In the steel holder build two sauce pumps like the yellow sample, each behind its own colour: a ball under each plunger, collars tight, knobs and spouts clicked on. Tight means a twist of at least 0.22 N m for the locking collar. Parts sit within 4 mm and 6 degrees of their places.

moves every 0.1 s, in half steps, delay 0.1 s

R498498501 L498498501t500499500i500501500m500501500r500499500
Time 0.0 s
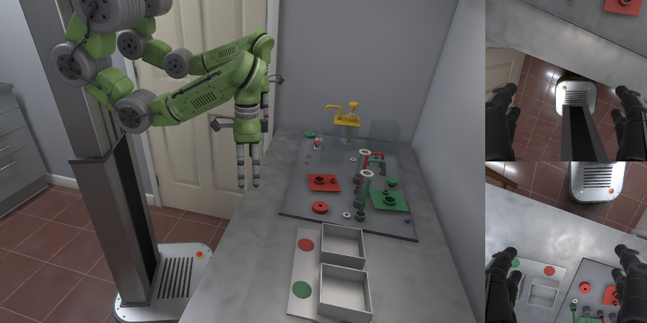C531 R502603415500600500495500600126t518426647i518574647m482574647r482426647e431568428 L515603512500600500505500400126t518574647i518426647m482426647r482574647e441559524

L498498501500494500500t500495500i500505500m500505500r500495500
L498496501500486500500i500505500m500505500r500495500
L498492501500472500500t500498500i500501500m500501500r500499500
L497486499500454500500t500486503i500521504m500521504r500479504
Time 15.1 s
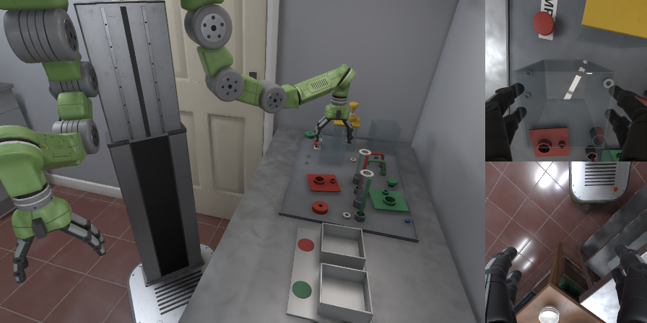C531 R405620354500600500589500545126t518426647i518574647m482574647r482426647e388585423 L592634520500600500599500485113t518565646i518436646m482435646r482565646e521580490

Lt500489500i500511500m500512500r500488500
Lt500489500i500505500m500511500r500489500
Lm500506500r500494500
Lt500502501i500508501m500507501r500492501
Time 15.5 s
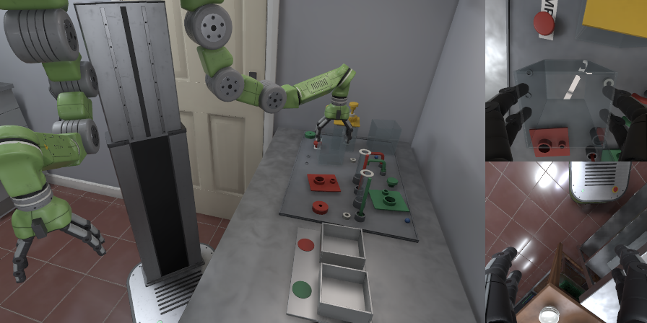C531 R405620354500600500589500545126t518426647i518574647m482574647r482426647e388585423 L592634520500600500599500485098t518556646i518442646m482443646r482556646e521580490

Lt500494502i500523501m500521501r500480501
Lt500484502i500535499m500534499r500468499
Lt500481501i500534498m500534498r500463498
hold
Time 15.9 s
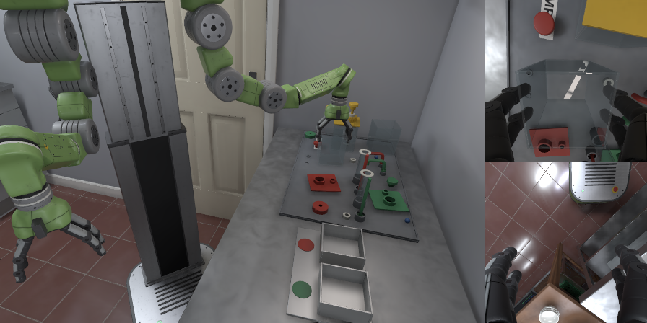C531 R405620354500600500589500545126t518426647i518574647m482574647r482426647e388585423 L592634520500600500599500485094t518556648i518446647m482446647r482556646e521580490

Lt500481500
L498492501
L498484501
L494466492500506500500
L485446476500516500500
L473438449500528500500
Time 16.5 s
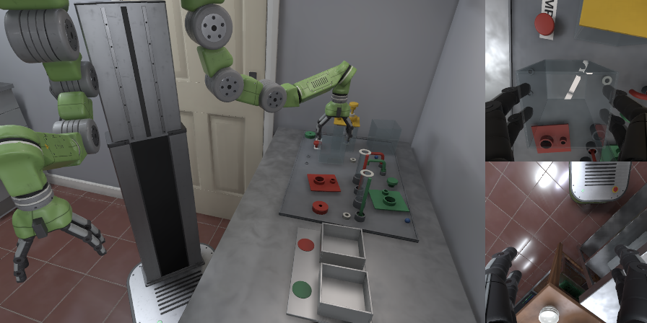C531 R405620354500600500589500545126t518426647i518574647m482574647r482426647e388585423 L592630519500600500598500482094t518556648i518445647m482446647r482556646e521579490

L456452417500534500500
L446466393500536500500
L443472383499538503500
L443472383499538503500
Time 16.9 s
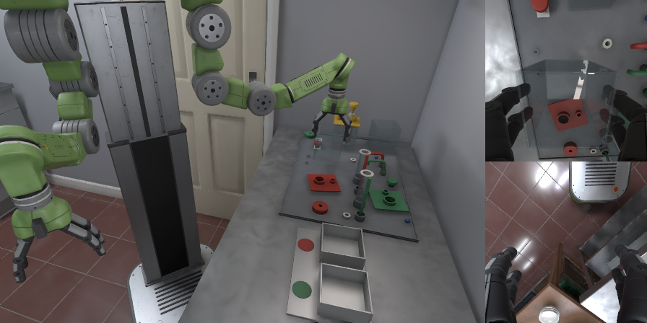C531 R405620354500600500589500545126t518426647i518574647m482574647r482426647e388585423 L584622505501600501593499463094t518556647i518445647m482446647r482556646e512579482

L444474385498538501500
L443476383498538501500
L445476382498538501500
Re500502500 L449478381499538503500e450478472
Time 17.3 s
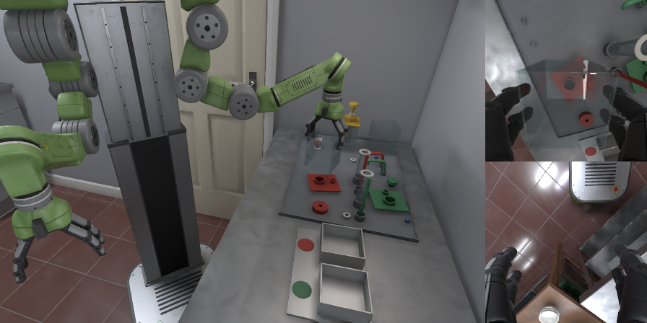C531 R405620354500600500589500545126t518426647i518574647m482574647r482426647e388585423 L571617478501600501578500437094t518556647i518445647m482446647r482556646e499578473

L452480379499538503500e461484476
Re500502500 L455484375498538501500e473490479
L462490375498538501500
L465492373496538502500
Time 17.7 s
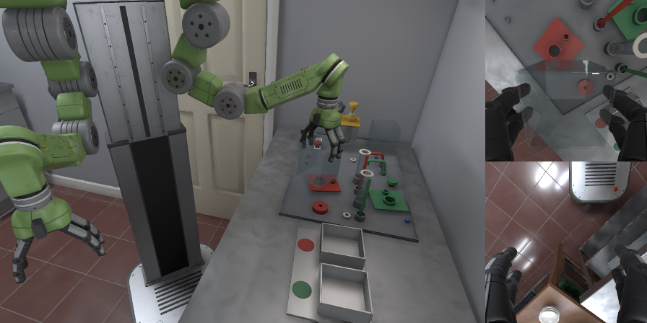C531 R404620354500600500589500545126t518426647i518574647m482574647r482426647e388585423 L563613457501600501561501421094t518556647i518445647m482446647r482556646e490575468

L470494373496538502500
L475496371498538501500
L480500371498538501500
L484504371498538501500
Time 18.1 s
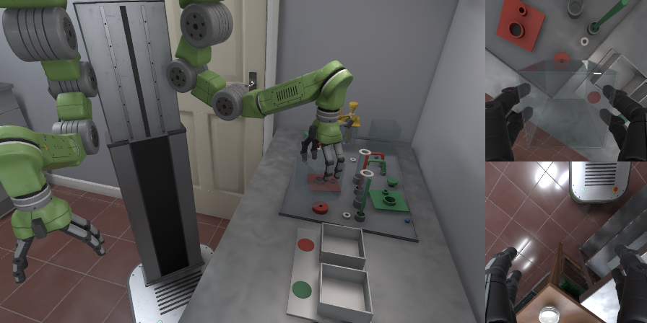C531 R404620353500600500589500545126t518426647i518574647m482574647r482426647e388585423 L556613431500600501537501407094t518556647i518445647m482446647r482556646e491574463

L488508370498538501500
L491508368497538499500
L494510369497538499500
L495510371497538499500
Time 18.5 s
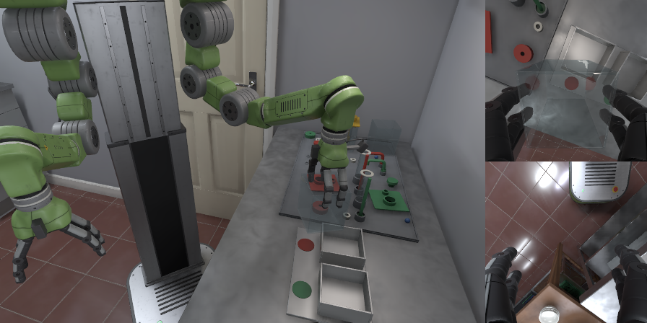C531 R405620353500600500589500545126t518426647i518574647m482574647r482426647e388585423 L554615404500600501512501401094t518556647i518445647m482446647r482556646e498574452

L495510371497536499500
L495508377497534499500
L496506392496530500500
L496504417496524500500
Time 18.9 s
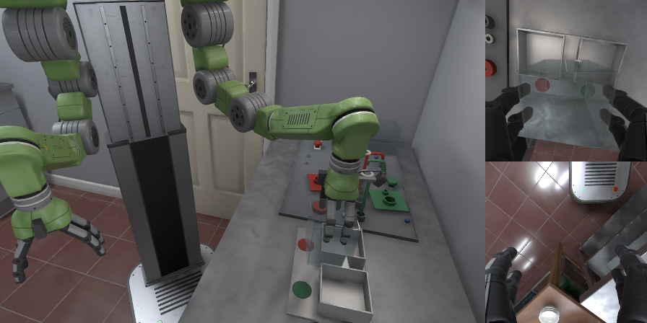C531 R405620353500600500589500545126t518426647i518574647m482574647r482426647e388585424 L552618375500600502483502401094t518556647i518445647m482446647r482556646e505572435

L497502444497518499500
L498500470
L497496488497504499500
L497496499
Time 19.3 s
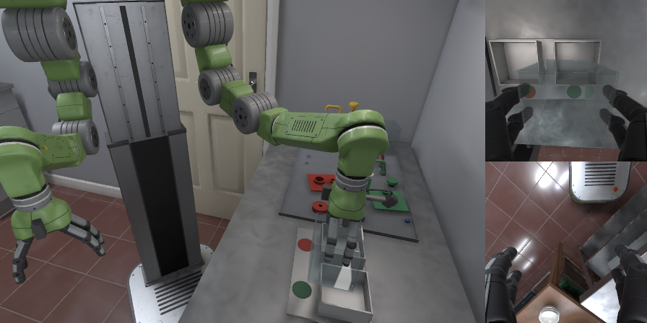C531 R404620353500600500589500545126t518426647i518574647m482574647r482426647e388585424 L552619365500600501473501404094t518556647i518445647m482446647r482556646e507569426

hold
hold
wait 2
L499498503
hold
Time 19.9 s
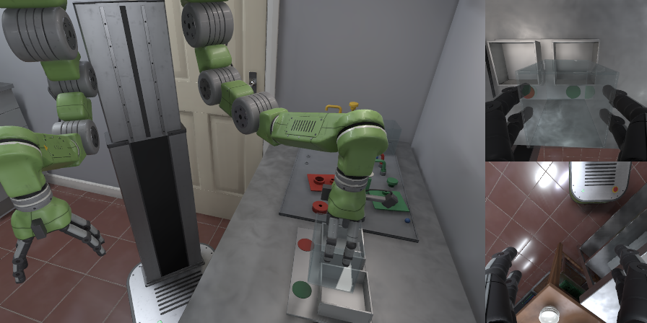C531 R404620353500600500589500545126t518426647i518574647m482574647r482426647e388585424 L552619364500600500473500404094t518556647i518445647m482446647r482556646e507569426

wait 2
L505498496
L511498486499500498500
L522500475499498498500e521496473
L528502465e525488467
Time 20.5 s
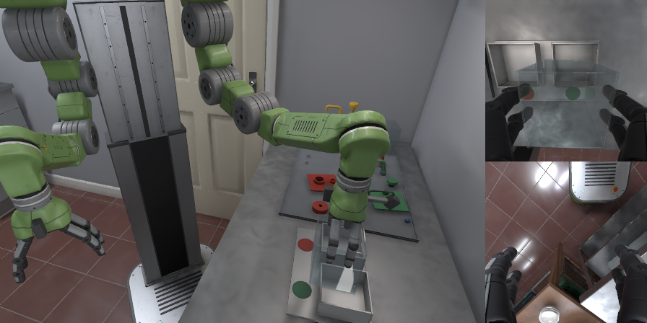C531 R404620353500600500589500545126t518426647i518574647m482574647r482426647e388585424 L553619363500600500473500404094t518556647i518445647m482446647r482556646e508568425

L525504472499498498500
L514504483
L505508496
L500508500
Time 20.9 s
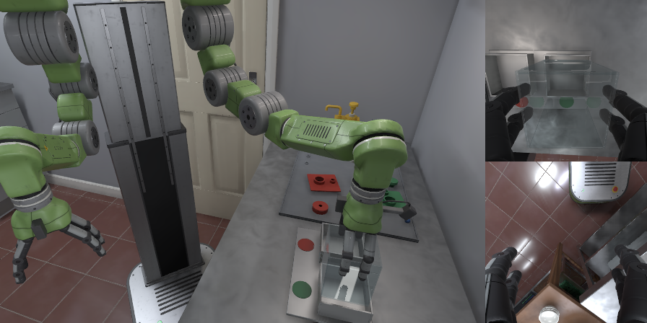C531 R405620353500600500589500545126t518426647i518574647m482574647r482426647e388585424 L558620358501600500474500403094t518556647i518445647m482446647r482556646e512566420

L497508503
L496510502
L498510501
L499510503
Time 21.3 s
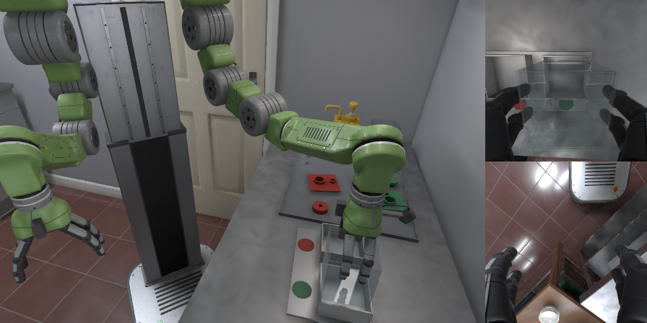C531 R404620354500600500589500545126t518426647i518574647m482574647r482426647e388585424 L558623357501600500474500403094t518556647i518445647m482446647r482556646e512567420

L497510503
hold
L495510504
hold
L495508504
L495500504
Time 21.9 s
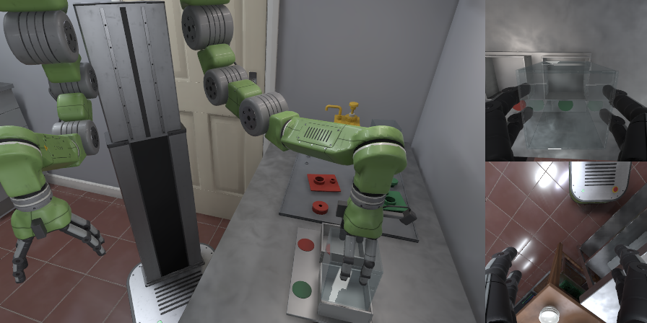C531 R404620354500600500589500545126t518426647i518574647m482574647r482426647e388585423 L559623357501600499474500403094t518556647i518445647m482446647r482556646e513567419

L495492504
L497480503
L496470506
L487474521
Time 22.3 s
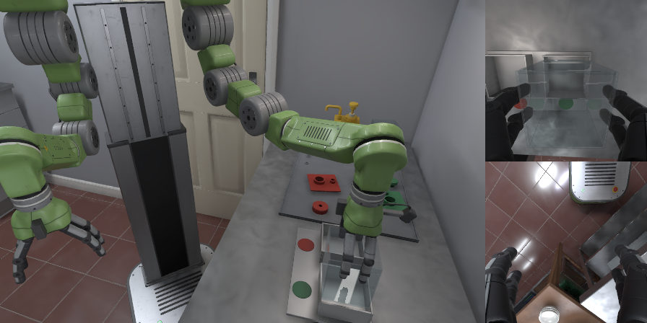C531 R405620353500600500589500545126t518426647i518574647m482574647r482426647e388585424 L558621357501600500474500403094t518556647i518445647m482446647r482556646e512567420

L479486536
L479494536
L484494527
hold
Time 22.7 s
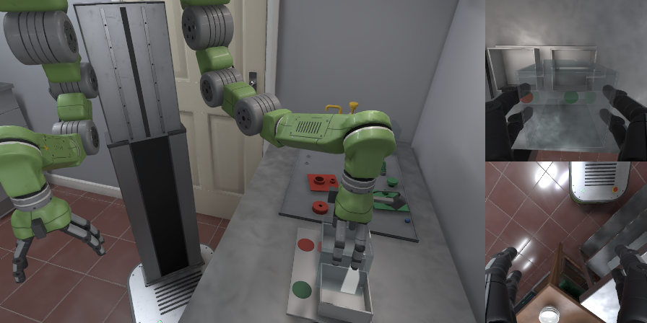C531 R404620354500600500589500545126t518426647i518574647m482574647r482426647e388585424 L555618363502600499474500403094t518556647i518445647m482446647r482556646e509569424

hold
hold
hold
L501498497
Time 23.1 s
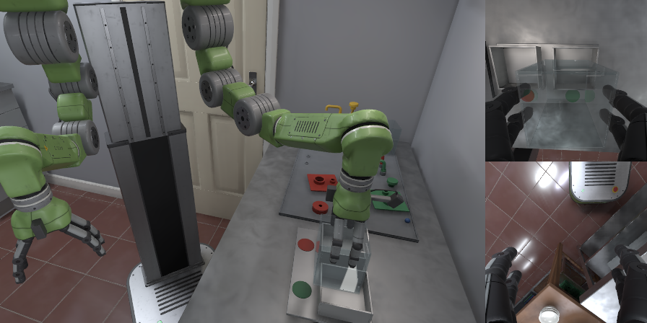C531 R405620353500600500589500545126t518426647i518574647m482574647r482426647e388585423 L555619364501600500474500403094t518556647i518445647m482446647r482556646e509569425

L509500490
L516502477
L521504469
L516506473
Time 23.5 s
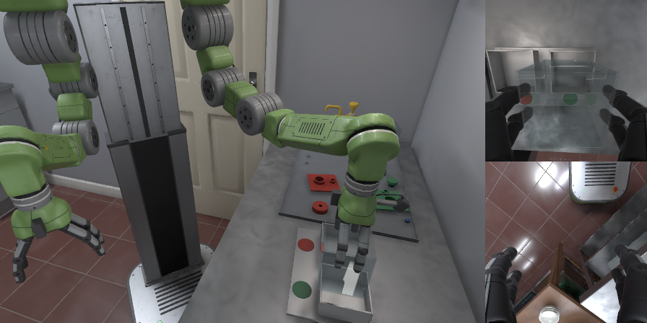C531 R404620354500600500589500545126t518426647i518574647m482574647r482426647e388585424 L557619360501600500474500403094t518556647i518445647m482446647r482556646e510568423

L511508484
L503510497
L498510501
L497508503
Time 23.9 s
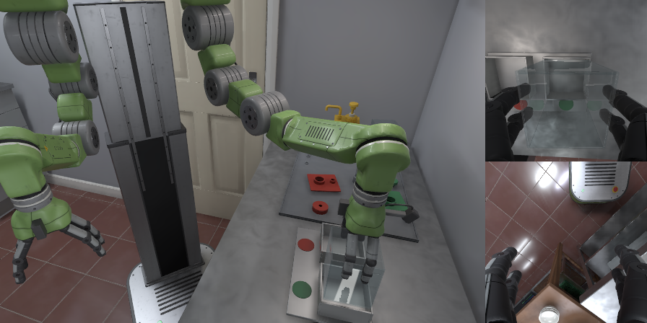C531 R405620353500600500589500545126t518426647i518574647m482574647r482426647e388585424 L559622357501600500474500403094t518556647i518445647m482446647r482556646e513566419

L499508503
L499508503
L498508501
L498504501
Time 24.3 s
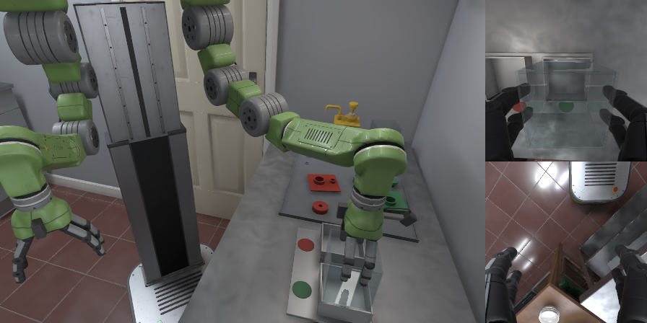C531 R404620353500600500589500545126t518426647i518574647m482574647r482426647e388585424 L559624357501600500474500403094t518556647i518445647m482446647r482556646e513567419

hold
hold
hold
hold
L498502501
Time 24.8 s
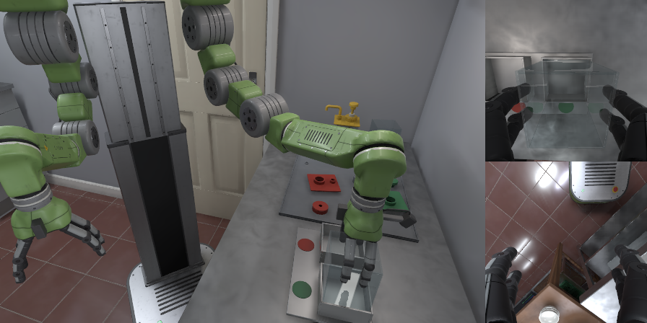C531 R404620353500600500589500545126t518426647i518574647m482574647r482426647e388585424 L559625357501600500474500403094t518556647i518445647m482446647r482556646e513568420

L498508501
L499518503
L499524503
L499530503
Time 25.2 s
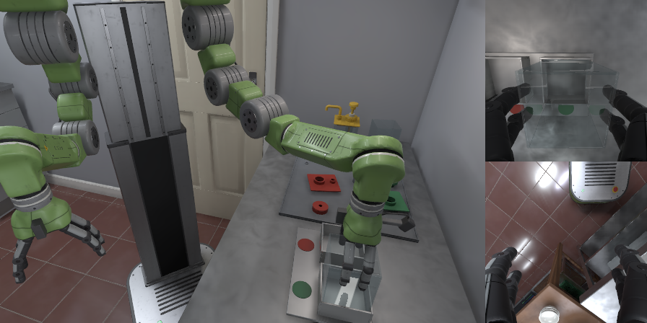C531 R404620353500600500589500545126t518426647i518574647m482574647r482426647e388585424 L559627357501600500474500403094t518556647i518445647m482446647r482556646e513568419

L496530502
L497522503
L498512501
L499504503
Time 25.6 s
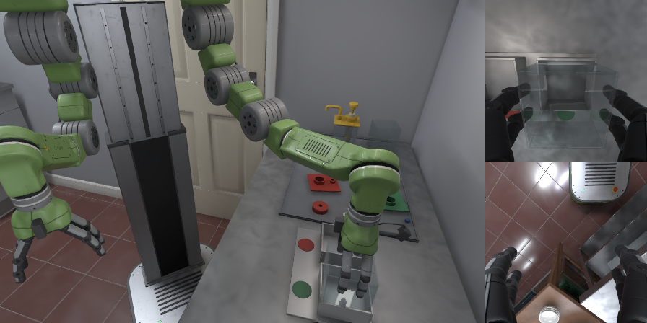C531 R404620353500600500589500545126t518426647i518574647m482574647r482426647e388585424 L559634357501600500474500403094t518556647i518445647m482446647r482556646e513570420

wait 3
Lt500491501i500517501m500516501r500481501
Lt500501500i500500501m500500501r500500501
Li500499500m500499500r500501500
L496500502t500501500i500499500m500499500r500501500
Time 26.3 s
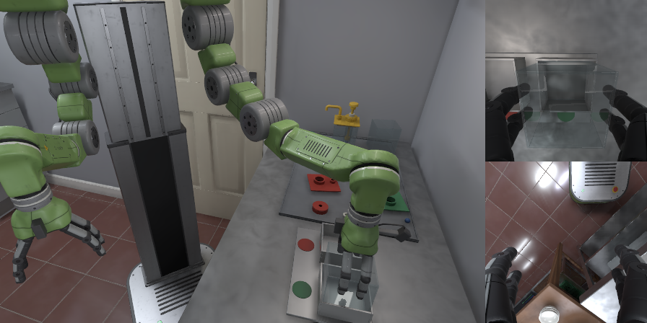C531 R404620353500600500589500545126t518426647i518574647m482574647r482426647e388585424 L559634357501600500474500403097t518557647i518444647m482444647r482557647e513571420

Lt500502500i500499500m500499500r500501500
Lt500503500i500498500m500498500r500502500
Lt500507500i500492500m500492500r500508500
Li500493500r500507500
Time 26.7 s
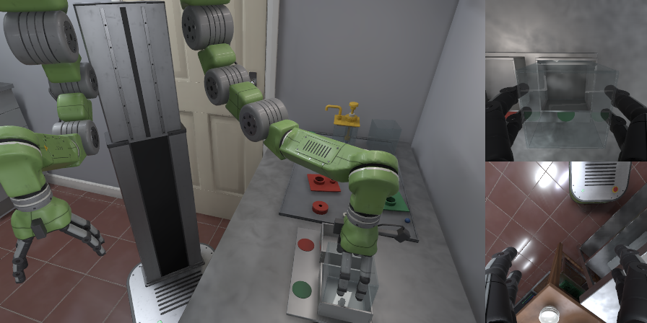C531 R404620353500600500589500545126t518426647i518574647m482574647r482426647e388585424 L559635357501600500474500403103t518560647i518441647m482442647r482559647e513571420

Lt500504499r500504500
hold
hold
hold
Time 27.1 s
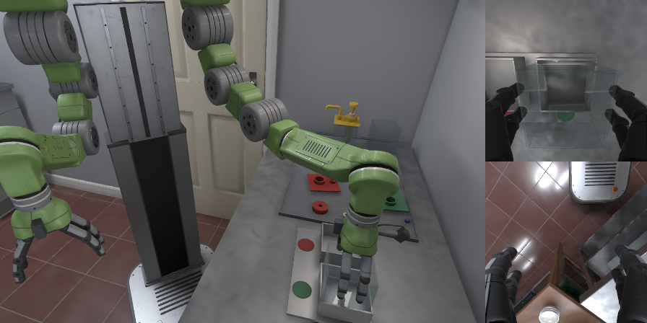C531 R404620353500600500589500545126t518426647i518574647m482574647r482426647e388585424 L559635357501600500474500403114t518565647i518435647m482436647r482565647e513571420

L499494503
L499486503
L499472503
L499458503
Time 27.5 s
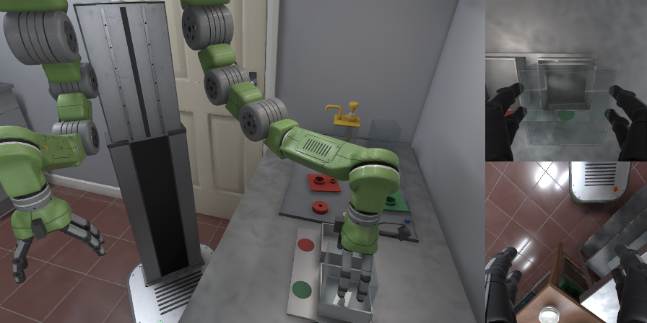C531 R404620353500600500589500545126t518426647i518574647m482574647r482426647e388585424 L559633357501600500474500403114t518565647i518435647m482435647r482565647e513570420

L498456501
L498466501i500500499
L498480501
hold
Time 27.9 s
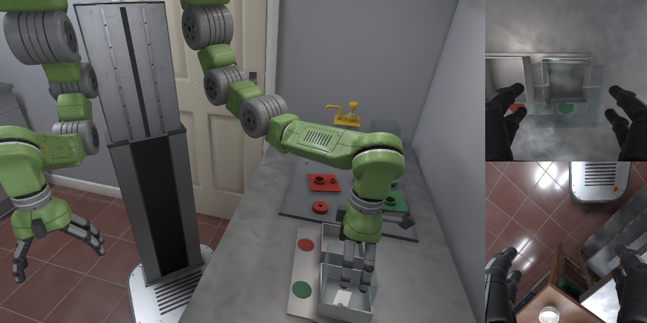C531 R404620353500600500589500545126t518426647i518574647m482574647r482426647e388585424 L559626357501600500474500403114t518565647i518436647m482435647r482565647e513568420

L499496503
hold
hold
L500486504t500503500i500496500m500497499r500503500
L504472509
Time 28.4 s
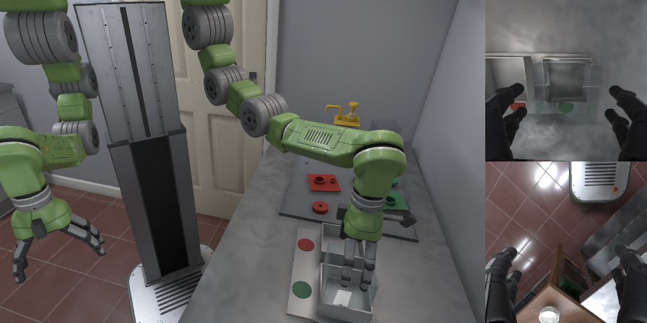C531 R404620353500600500589500545126t518426647i518574647m482574647r482426647e388585424 L559625357501600500474500403114t518566646i518435646m482435647r482565647e513568419

L518460531499500498500m500497500
L534456561498498496500
L553460588498498495500
L564466605500498496500
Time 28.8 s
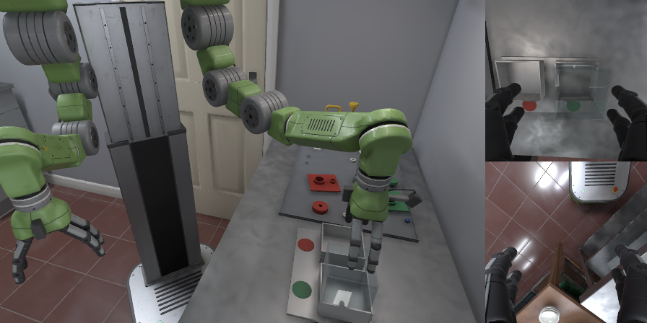C531 R404620353500600500589500545126t518426647i518574647m482574647r482426647e388585424 L564617365503600498475499403121t518569646i518431646m482432647r482568647e513567423

L569472614500498496500
L570474613500496496500
L570476613500496496500
L570478613502498495500
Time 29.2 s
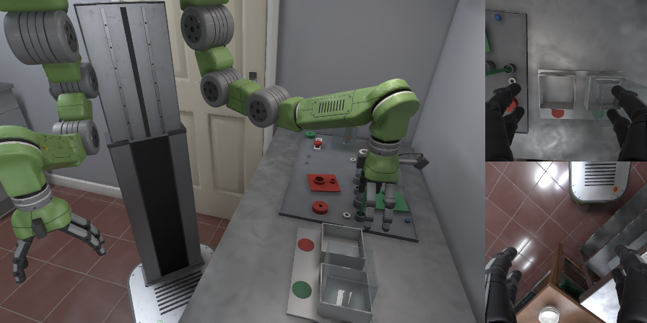C531 R404620354500600500589500545126t518426647i518574647m482574647r482426647e388585424 L577612385506600497476499403121t518569646i518431646m482432647r482568647e517568435

L570484613501498493500
L570488613499498494500
L569492614499496494500
L569496616499496494500
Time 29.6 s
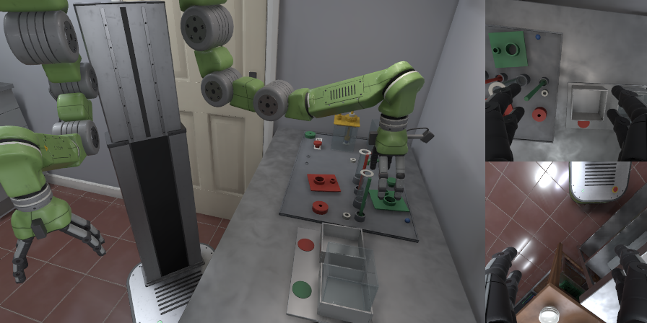C531 R404620353500600500589500545126t518426647i518574647m482574647r482426647e388585423 L595608410510599497478499402121t518569646i518431646m482432647r482568647e522567445

L569504614499498494500
L570508613499498494500
L570514611501498493500
L568516612501496493500
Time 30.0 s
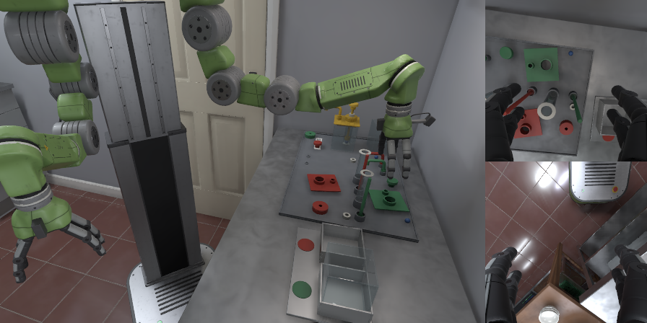C531 R405620354500600500589500545126t518426647i518574647m482574647r482426647e388585423 L610610433514599496480499402121t518569646i518431646m482432647r482568647e528567455

L568518612499496494500
L567518610499498494500
L560516600499498494500
L551514585499498494500
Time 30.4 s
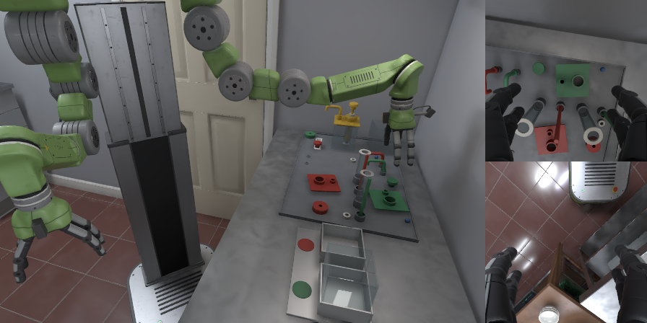C531 R405620354500600500589500545126t518426647i518574647m482574647r482426647e388585423 L624613453517599496481499402121t518569646i518431646m482432647r482568647e537564464

L536510561
L521506537500500496500
L509500516
hold
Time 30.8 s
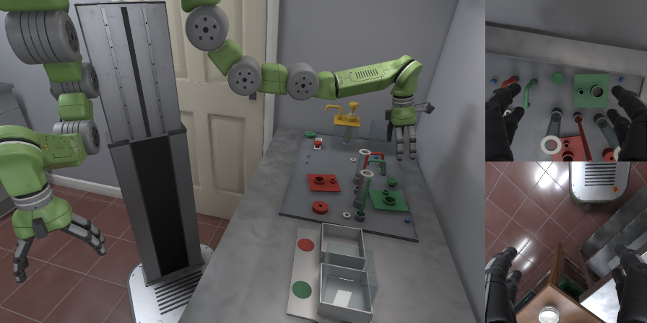C531 R405620354500600500589500545126t518426647i518574647m482574647r482426647e388585423 L633616467519598496482499402121t518568646i518431646m482432647r482568647e543561470

hold
hold
hold
hold
L496498500
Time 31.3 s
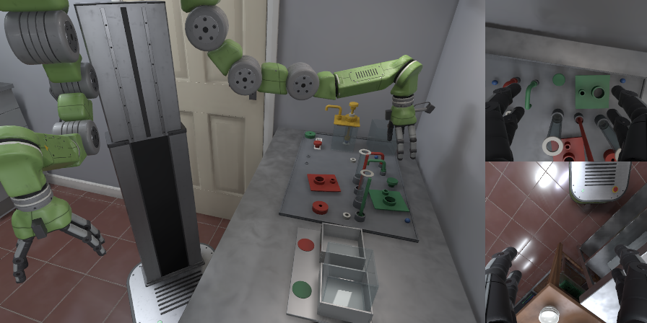C531 R405620354500600500589500545126t518426647i518574647m482574647r482426647e388585423 L633616467520598496482500402121t518568646i518431646m482432647r482568647e543561471

hold
hold
hold
B498502499
B492508500
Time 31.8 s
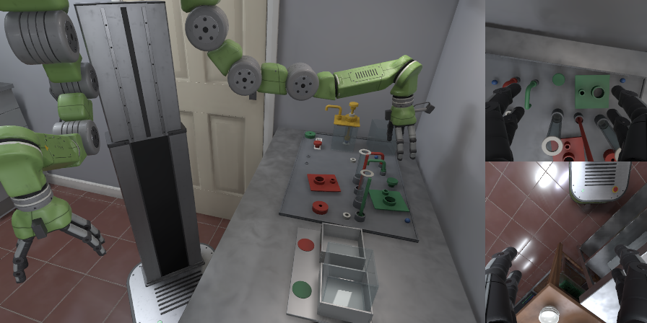C531 R405620354500600500589500545126t518426647i518574647m482574647r482426647e388585423 L633616467520598496482500402121t518568646i518431646m482432647r482568647e543561470

B484516501
B475525502
B467533502
B460540502
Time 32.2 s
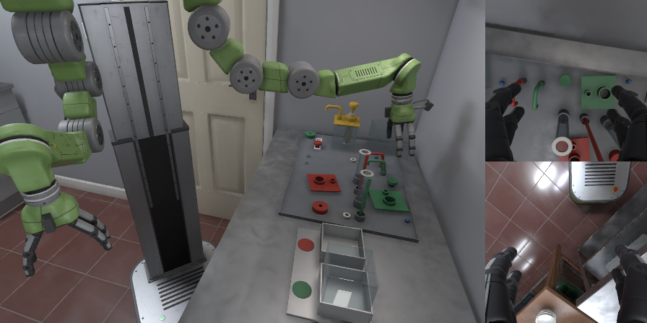C531 R407621360500600501589500545126t518426647i518574647m482574647r482426647e390585431 L635616474520598497482500402121t518568646i518431646m482432647r482568647e546561479

B455544503
B452547503
B451548503
B453547502
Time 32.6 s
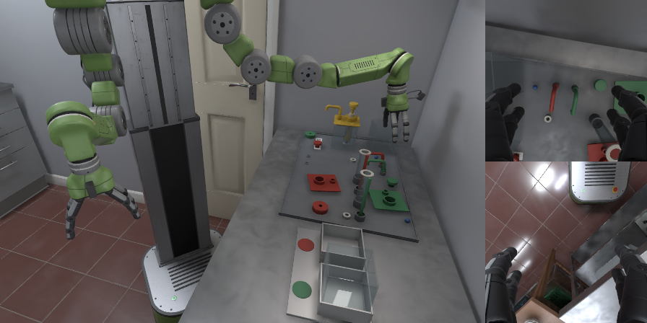C531 R416620385500600500589500546126t518426647i518574647m482574647r482426647e398585455 L643616501520598496483499401121t518568646i518431646m482432647r482568647e553561504

B455545503
B459541503
B464535502
B471528501
